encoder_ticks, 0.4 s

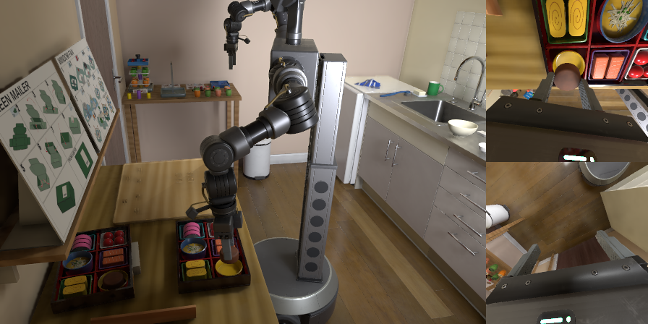R joints -8 127 12 122 -69 31 135, 364 -482 348, 0 0 -100, 0 100 0, 110. L joints 68 99 -92 78 -73 6 -108, 198 759 94, -10 0 -99, 4 -100 0, 48. Torso joints 818. Base. Camera 79 1567 753, 9 -90 -43, -99 -11 2
1952,3491,2182,3441,1259,2397,3582,110,2823,3174,999,2934,1218,2118,820,48,818,0,0,2048

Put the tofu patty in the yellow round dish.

1952,3490,2182,3441,1258,2397,3581,110,2789,3147,937,2923,1312,2138,844,48,818,0,0,2048
